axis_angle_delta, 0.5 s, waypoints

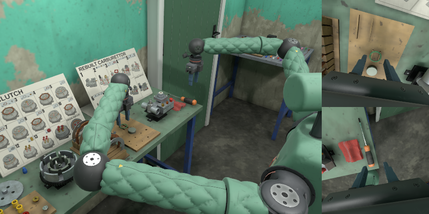R 732 -369 972, 0 0 -100, -2 -100 0, 46. L 845 90 894, 0 -1 -100, -1 -100 1, 49. Base. Camera 49 835 1626, 52 -68 -52, -79 -61 2

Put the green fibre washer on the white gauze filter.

right position: 0.0 0.1 0.0
left position: -0.1 -0.1 -2.4
base: 0.0 0.0 0.0
